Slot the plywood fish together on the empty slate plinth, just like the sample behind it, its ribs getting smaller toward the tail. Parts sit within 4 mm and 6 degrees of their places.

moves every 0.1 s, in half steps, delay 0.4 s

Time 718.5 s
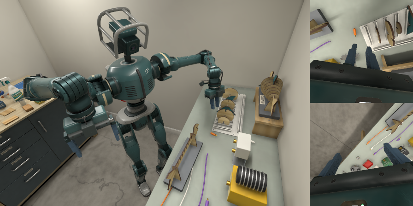C535 R444598333501600500589500545110e385562376 L574659445508599485585501552024e574608529

L582540586499478496500
L561558566501490498500
L537568539
L517558517
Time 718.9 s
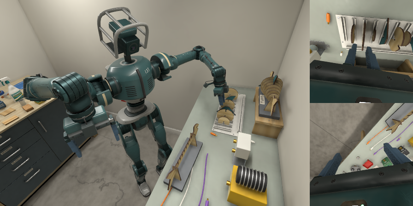C535 R444598333501600500589500545110e385562376 L590664460518597486559501581024e566604544

L505538504
L500518500
hold
hold
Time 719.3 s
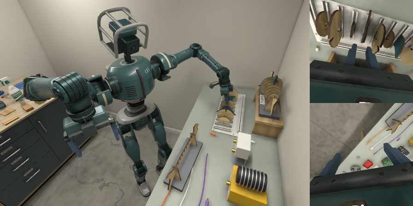C535 R444598333500600500589500545110e385562376 L606676477521597488545501589024e563602549

L500500500
L500502500
L500512500
L499524502501500498491
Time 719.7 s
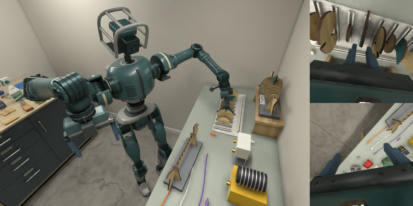C535 R444598333500600500589500545110e385562376 L606682477522597488545501589024e563602548

L499528502
L500526500500500500500
L499516502
hold
hold
